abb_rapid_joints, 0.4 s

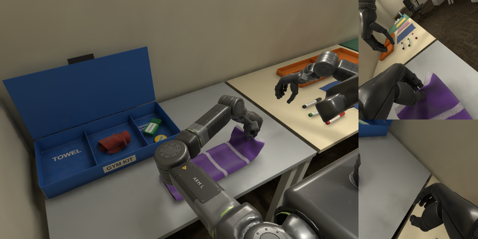R joints 91 73 -71 104 77 -67 22, 535 -368 162, 0 0 -100, 99 17 0, 30, tips 15 24 124, 21 69 125, 4 70 125, -12 70 121, -27 72 109. L joints 89 7 -83 80 92 -55 -21, 482 -155 83, 1 -7 -100, -2 100 -7, 3, tips 16 -34 125, 21 -53 126, 3 -51 127, -13 -47 122, -28 -49 109. Torso joints 188. Base. Camera -29 429 777, 69 -35 -64, -47 -88 -3
T_ROB_R: MoveAbsJ [90.8,73.4,-71.1,104.1,77.1,-66.6,22.1], vmax, fine, tool0;
T_ROB_R: g_MoveTo 30.5;
T_ROB_R: Set_thumb [15.2,24.0,124.3];
T_ROB_R: Set_index [20.9,69.2,125.0];
T_ROB_R: Set_middle [4.0,69.6,125.3];
T_ROB_R: Set_ring [-12.3,70.0,121.4];
T_ROB_R: Set_little [-27.2,72.4,109.3];
T_ROB_L: MoveAbsJ [88.7,7.3,-82.5,79.9,92.2,-55.1,-21.2], vmax, fine, tool0;
T_ROB_L: g_MoveTo 3.2;
T_ROB_L: Set_thumb [15.9,-34.0,125.5];
T_ROB_L: Set_index [21.2,-53.2,126.1];
T_ROB_L: Set_middle [3.2,-51.2,127.2];
T_ROB_L: Set_ring [-12.6,-46.9,121.7];
T_ROB_L: Set_little [-27.6,-48.8,109.2];
Set_torso [187.6];
Set_base [0.0,0.0,0.0];

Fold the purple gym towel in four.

T_ROB_R: g_MoveTo 30.0;
T_ROB_R: Set_thumb [15.3,23.8,124.4];
T_ROB_R: Set_index [20.9,68.5,125.0];
T_ROB_R: Set_middle [4.0,70.2,125.4];
T_ROB_R: Set_ring [-12.3,69.9,121.4];
T_ROB_R: Set_little [-27.3,72.2,109.3];
T_ROB_L: MoveAbsJ [89.1,19.2,-78.6,90.3,97.3,-55.0,-23.6], vmax, fine, tool0;
T_ROB_L: g_MoveTo 0.0;
T_ROB_L: Set_thumb [16.0,-50.3,120.5];
T_ROB_L: Set_index [20.4,-44.6,122.9];
T_ROB_L: Set_middle [4.1,-44.5,123.8];
T_ROB_L: Set_ring [-12.6,-47.6,121.7];
T_ROB_L: Set_little [-27.7,-49.0,109.2];
Set_base [0.2,0.0,0.0];
